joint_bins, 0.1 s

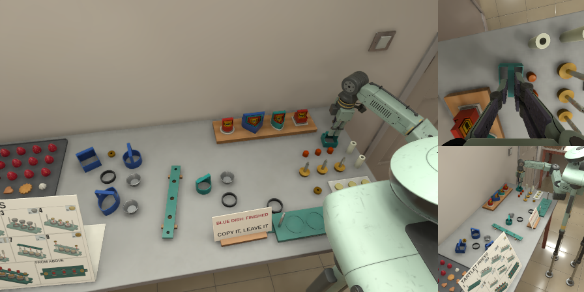R joints 71 103 -80 98 105 -98 -50, 697 -177 78, 0 0 -100, -98 19 0, 12. Torso joints 620. Base. Camera -61 455 969, 64 -12 -76, -17 -99 1

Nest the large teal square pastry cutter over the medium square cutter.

128 131 130 126 131 126 127 19 129 128 128 128
